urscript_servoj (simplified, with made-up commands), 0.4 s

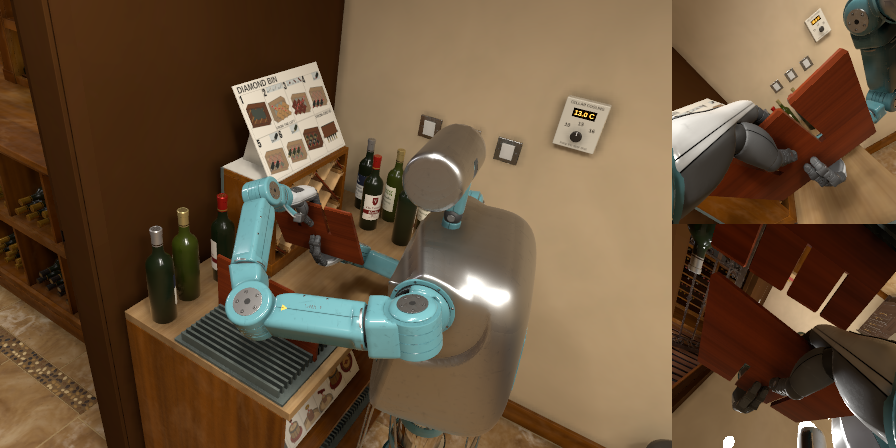R joints -3 14 0 109 -48 66 -76, 392 -138 303, 26 33 90, 6 93 -36, 14, tips 15 32 124, 21 61 125, 4 61 125. L joints 81 12 -60 89 106 -64 -25, 402 -115 361, -17 -37 -91, 10 92 -39, 4, tips 15 -38 124, 21 -56 125, 4 -57 125. Torso joints 359. Base. Camera -20 944 1053, 27 -81 -52, -92 -37 10
right: servoj([-0.0468, 0.2416, 0.0003, 1.9047, -0.8303, 1.1547, -1.3282])
right: rq_move(217)
right: set_thumb([0.015, 0.032, 0.124])
right: set_index([0.021, 0.061, 0.125])
right: set_middle([0.004, 0.061, 0.125])
left: servoj([1.4211, 0.2090, -1.0464, 1.5518, 1.8579, -1.1215, -0.4410])
left: rq_move(246)
left: set_thumb([0.015, -0.038, 0.124])
left: set_index([0.021, -0.056, 0.125])
left: set_middle([0.004, -0.057, 0.125])
set_torso([0.359])
set_base([0.000, 0.000, 0.0000])

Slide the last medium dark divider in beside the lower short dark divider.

right: rq_move(248)
right: set_thumb([0.015, 0.038, 0.124])
right: set_index([0.021, 0.053, 0.125])
right: set_middle([0.004, 0.058, 0.125])
left: servoj([1.4215, 0.2095, -1.0455, 1.5521, 1.8591, -1.1218, -0.4407])
left: rq_move(255)
left: set_thumb([0.017, -0.057, 0.117])
left: set_index([0.020, -0.043, 0.119])
left: set_middle([0.005, -0.049, 0.121])
set_base([0.000, 0.000, 0.0001])
